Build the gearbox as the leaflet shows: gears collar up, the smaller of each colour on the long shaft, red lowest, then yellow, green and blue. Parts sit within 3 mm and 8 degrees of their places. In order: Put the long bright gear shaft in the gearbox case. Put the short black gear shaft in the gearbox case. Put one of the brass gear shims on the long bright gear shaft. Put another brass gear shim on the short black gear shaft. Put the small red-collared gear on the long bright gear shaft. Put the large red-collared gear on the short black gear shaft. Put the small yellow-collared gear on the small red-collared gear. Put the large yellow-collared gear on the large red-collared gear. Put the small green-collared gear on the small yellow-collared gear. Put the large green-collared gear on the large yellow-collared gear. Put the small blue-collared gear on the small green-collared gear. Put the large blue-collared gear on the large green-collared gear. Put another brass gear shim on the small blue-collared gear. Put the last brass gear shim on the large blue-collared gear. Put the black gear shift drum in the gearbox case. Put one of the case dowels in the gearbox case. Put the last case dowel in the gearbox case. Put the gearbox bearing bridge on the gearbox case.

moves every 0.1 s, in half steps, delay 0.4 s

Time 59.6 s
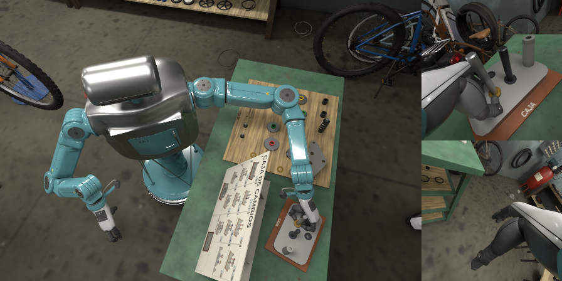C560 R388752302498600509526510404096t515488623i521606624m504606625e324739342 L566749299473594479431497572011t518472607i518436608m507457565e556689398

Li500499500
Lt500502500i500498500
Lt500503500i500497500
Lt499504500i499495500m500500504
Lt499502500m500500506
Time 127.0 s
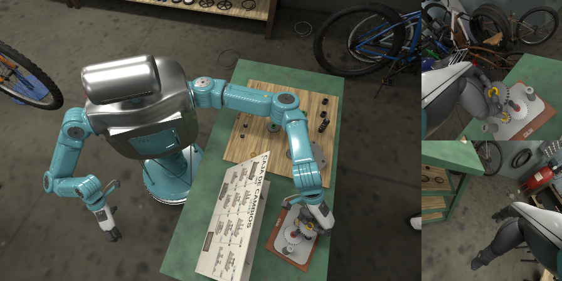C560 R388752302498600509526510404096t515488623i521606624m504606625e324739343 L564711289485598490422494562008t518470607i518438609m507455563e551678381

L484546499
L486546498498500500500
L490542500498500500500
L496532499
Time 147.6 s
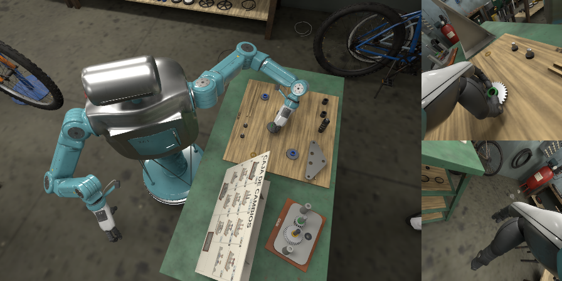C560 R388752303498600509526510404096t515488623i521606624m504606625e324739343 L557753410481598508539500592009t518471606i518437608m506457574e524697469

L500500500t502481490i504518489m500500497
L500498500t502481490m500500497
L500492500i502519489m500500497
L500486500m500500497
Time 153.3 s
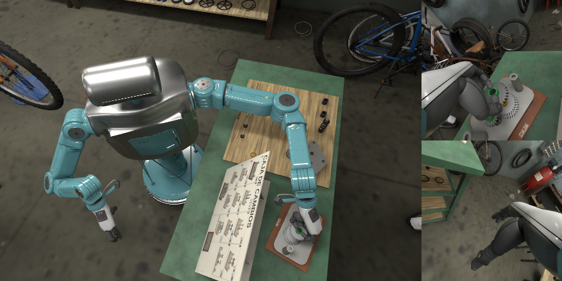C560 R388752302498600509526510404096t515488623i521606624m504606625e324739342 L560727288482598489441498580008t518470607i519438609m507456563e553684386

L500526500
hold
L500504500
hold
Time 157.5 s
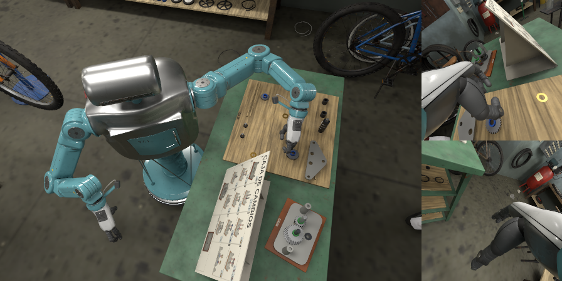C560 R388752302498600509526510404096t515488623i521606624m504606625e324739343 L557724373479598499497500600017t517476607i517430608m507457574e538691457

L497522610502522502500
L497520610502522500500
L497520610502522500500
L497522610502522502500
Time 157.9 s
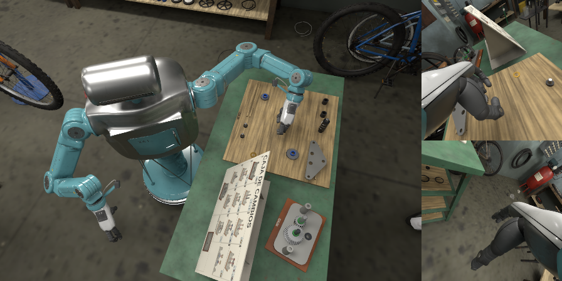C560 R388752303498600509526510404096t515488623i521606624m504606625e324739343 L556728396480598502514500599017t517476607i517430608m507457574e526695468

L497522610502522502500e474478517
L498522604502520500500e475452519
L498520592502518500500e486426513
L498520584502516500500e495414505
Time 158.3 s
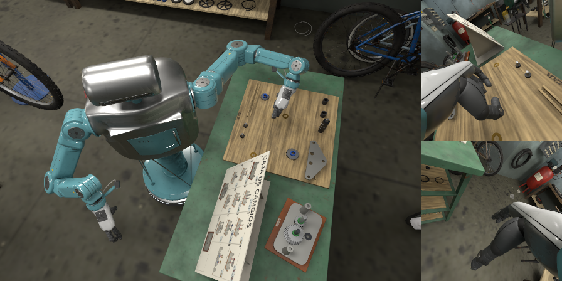C560 R388752302498600509526510404096t515488623i521606624m504606625e324739342 L555732420481598506529500596017t517476607i517430608m507457574e516697474

L497520578502516500500e502432498
L498520569502514500500e505454495
L499520551500510500500e509470494
L500518533500508500500e509478494
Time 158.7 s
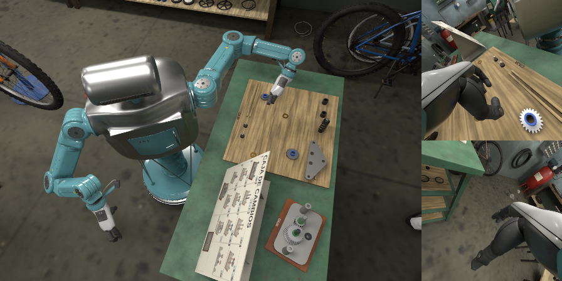C560 R388752303498600509526510404096t515488623i521606624m504606625e324739343 L554737441481598508543501590017t517476607i517430608m507457574e511688477

L499512516502504500500e507486495
hold
hold
hold
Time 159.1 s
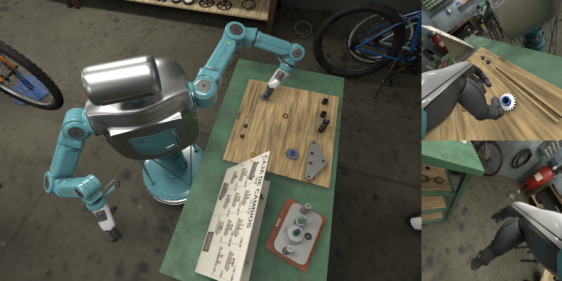C560 R388752302498600509526510404096t515488623i521606624m504606625e324739343 L554741454482598510551501586017t517476607i517430608m507457574e512677477

L496516503
L494532503
L494540503
L496542503
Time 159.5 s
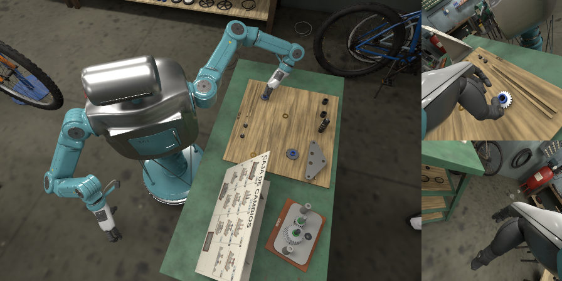C560 R388752302498600509526510404096t515488623i521606624m504606625e324739343 L554742455482598511552500586017t517476607i517430608m507457574e513675476

L498534502
L500524500
hold
hold
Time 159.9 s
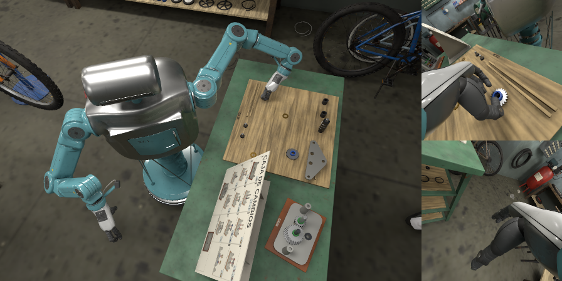C560 R388752302498600509526510404096t515488623i521606624m504606625e324739343 L553749456482598511552500586017t517476607i517430608m507457574e512678476

L500500500
Lt500495500i500505500
hold
Li500505500
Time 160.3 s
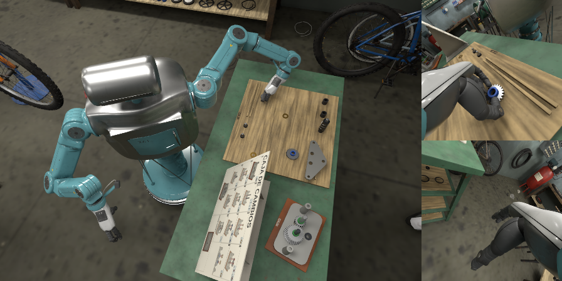C560 R388752302498600509526510404096t515488623i521606624m504606625e324739343 L553753456482598511552500586017t517476607i517430608m507457574e513681476

Li501505500
Li501505500
Lt500500499i500503498
Lt501492496i502509495m500500497
Lt502485492i503514491
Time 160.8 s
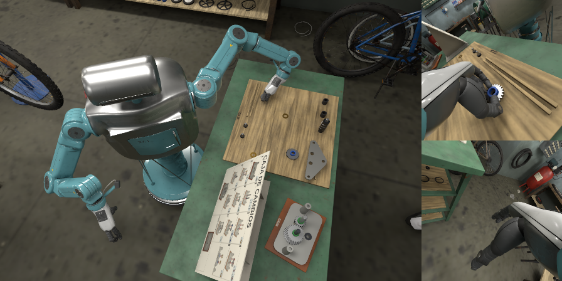C560 R388752302498600509526510404096t515488623i521606624m504606625e324739343 L553753456482598511552500586010t517471607i517435608m507457574e513681476

L500498500t502483492i503515491m500500497
L500494500t503481491i503518490m500500497
L500488500m500500497
L500482500m500500497
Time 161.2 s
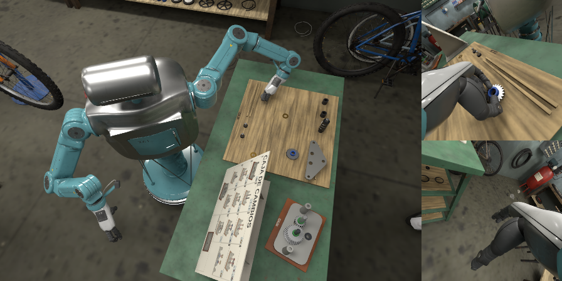C560 R388752302498600509526510404096t515488623i521606624m504606625e324739343 L553753456482598511552500586008t517471606i518438607m507457573e513681476

L500478500m500500497
L500476500
L500480500m500500497
hold
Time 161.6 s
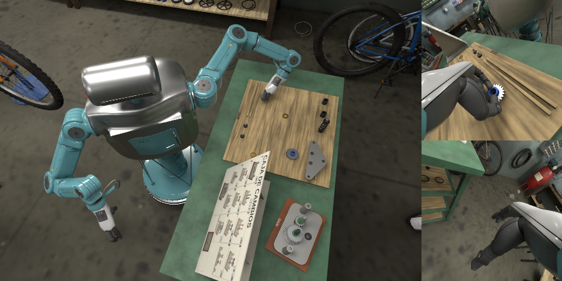C560 R388752302498600509526510404096t515488623i521606624m504606625e324739343 L553751456482598511552500586007t516470607i518438608m507457569e513680476

hold
Lm500499498
hold
L500490490500498500500
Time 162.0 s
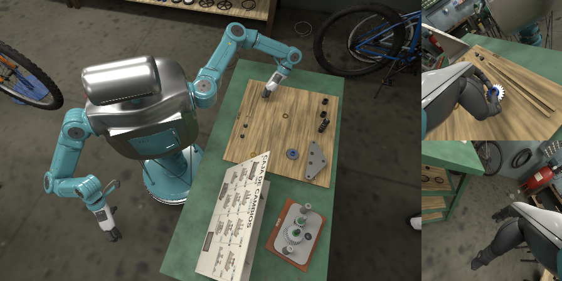C560 R388752302498600509526510404096t515488623i521606624m504606625e324739343 L553747456482598511552500586007t517470607i518438608m507457566e512678477

L503476471500492500500
L507468446500486500500
L511468421500480500500
L512470403500476500500
L512470394500474500500e514478489
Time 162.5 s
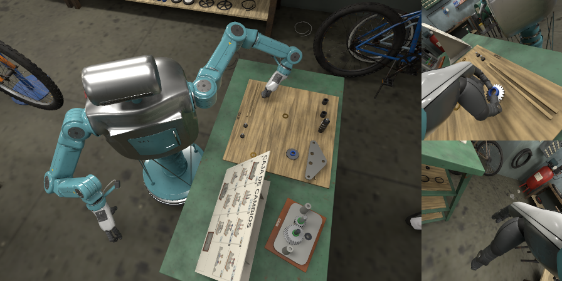C560 R388752303498600509526510404096t515488623i521606624m504606625e324739343 L553746454482598511551500586008t517470607i518438608m507456563e512678477

L512472390498474500500e518478487
L514476390498472500500
L514478390500472500500
L514478390500472500500
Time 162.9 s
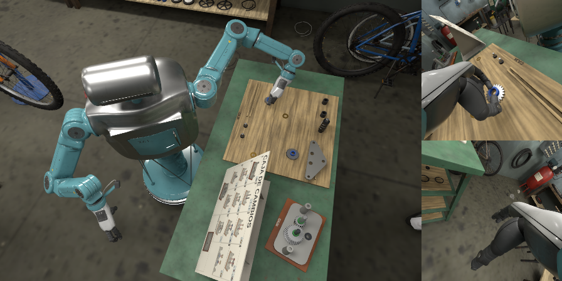C560 R388752303498600509526510404096t515488623i521606624m504606625e324739343 L555739436481598509537499593008t517470607i518438608m507456563e513674476

L513478388498474498500
L513478388498474498500
L514476390498472498500
L514476390500472500500
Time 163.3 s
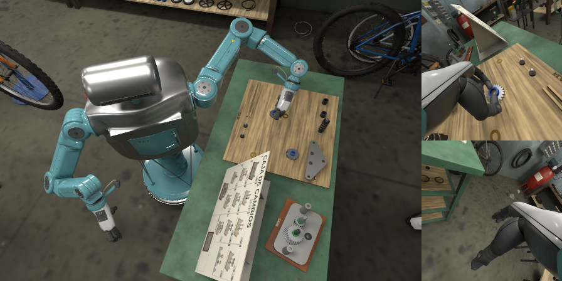C560 R388752303498600509526510404096t515488623i521606624m504606625e324739342 L557734413479598505518499598008t517470607i518438608m507456563e518670472

L514478390500472500500
L514478390498474498500e545470444
L514478390498474498500e544470438
L513478388500472500500
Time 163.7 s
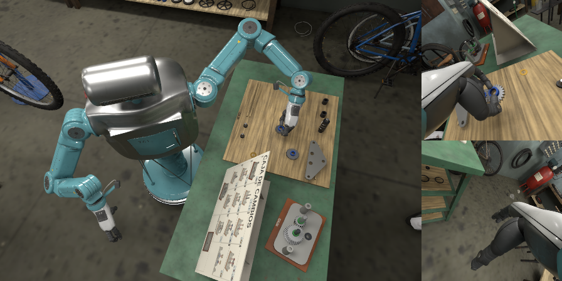C560 R388752302498600509526510404096t515488623i521606624m504606625e324739342 L560729389479598501498499600008t517470607i518438608m507456563e526666466

L515478388500472498500
L515476390498472498500
L514476390498472498500
L515478390498472498500
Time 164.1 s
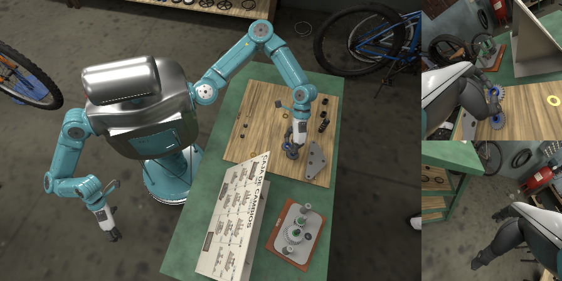C560 R388752303498600509526510404096t515488623i521606624m504606625e324739342 L562724366479598497479498598008t517470607i518438608m507456563e536660454

L516478392498474498500e532502415
L515478398500476498500e526500414
L514480402500476498500e517494412
L516480404498474498500e504478406
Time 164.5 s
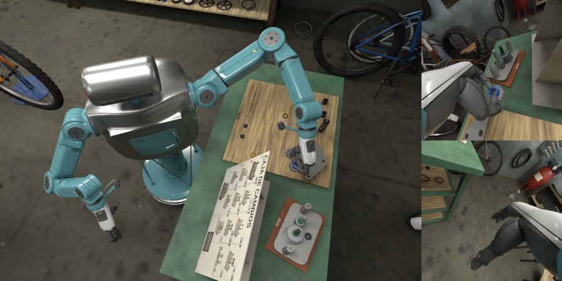C560 R388752303497600509526510404096t515488623i521606624m504606625e324739342 L565719342480598493460498592008t517470607i518438608m507456563e544657437

L516482404498476498500e493468402
L513486410498478498500t504481489m500499499
L509492423498482498500
L508498442498486498500
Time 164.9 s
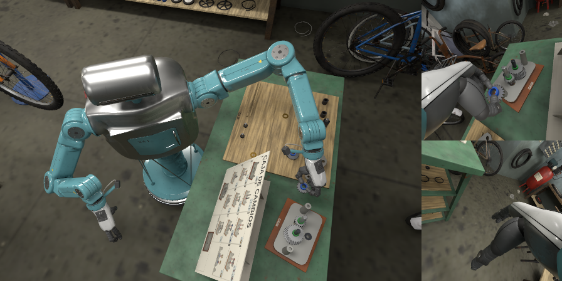C560 R388752303497600509526510404096t515488623i521606624m504606625e324739343 L568715321481598490445498583008t517470607i518438608m507456563e550657419

L507504460498490498500
L504504479
hold
L500498500500500500500
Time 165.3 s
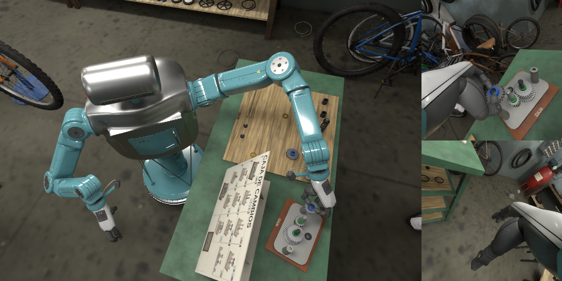C560 R388752302497600509526510404096t515488623i521606624m504606625e324739343 L570713303483598487433498574008t517470607i518438608m507455562e547650399

hold
hold
L492510499500500498500
L484522499
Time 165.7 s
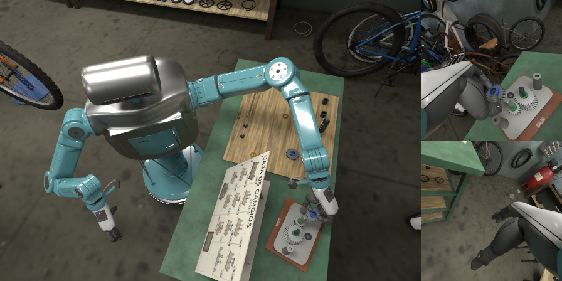C560 R388752302498600509526510404096t515488623i521606624m504606625e324739343 L570714299484598486431499572008t517469607i518438608m507455562e546650393

L482528499500500498500
L486530500500500498500
L492526499
L496518501
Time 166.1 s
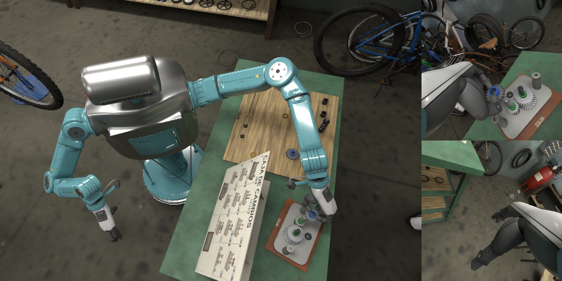C560 R388752303498600509526510404096t515488623i521606624m504606625e324739343 L569715299484598486431499572008t517469607i518438608m507455562e546649393

L500510500
hold
hold
hold
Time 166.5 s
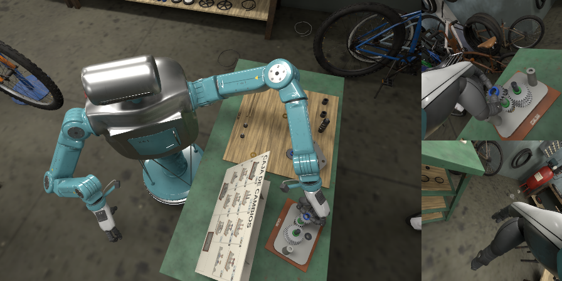C560 R388752302498600509526510404096t515488623i521606624m504606625e324739343 L567721299485598486431500572008t517469607i518438608m507455562e545649391

L500514500500500498500
L500532502
L498546502
L498550500
L500542500
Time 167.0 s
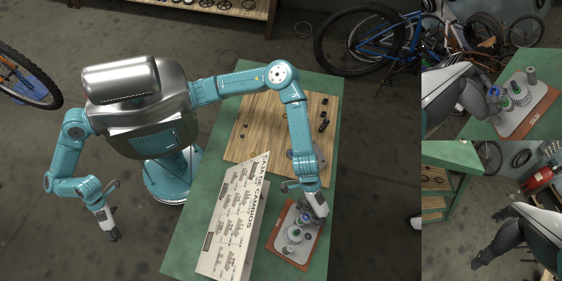C560 R388752302498600509526510404096t515488623i521606624m504606625e324739343 L567722299485598486431500572008t517469607i518438608m507455562e545649390

L500528500e495502485
L500514500
hold
hold
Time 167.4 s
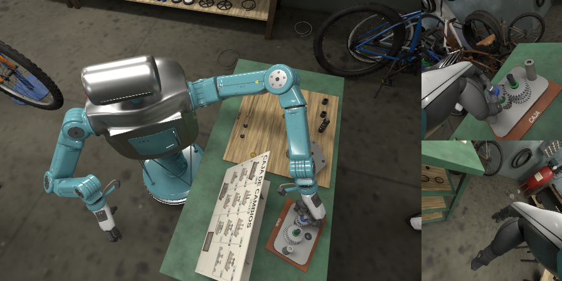C560 R388752302498600509526510404096t515488623i521606624m504606625e324739343 L566731299486598486431501572008t517469607i518438608m507455562e545651387

Lt503486494i503514493
Lt501495498i501505498
Lt500501500i499500500
Lt500502500i499498500
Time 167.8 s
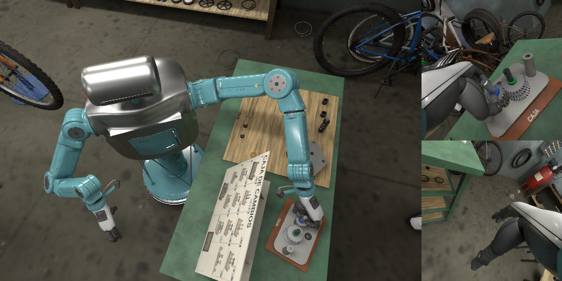C560 R388752302498600509526510404096t515488623i521606624m504606625e324739343 L566735299486598486431501572008t517469607i518438608m507455562e544651385

Lt500503500i499498500
Lt500503500i500497499
Lt499504500i499495500m500501502
Lt499502500i499496500m500501506
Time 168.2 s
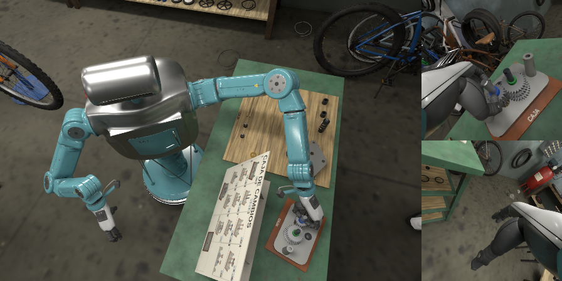C560 R388752302498600509526510404096t515488623i521606624m504606625e324739343 L566735299486598486431501572008t518470607i518438609m507455562e544651385

hold
Lt500500499i500500499m500500506
Lm500500506
hold
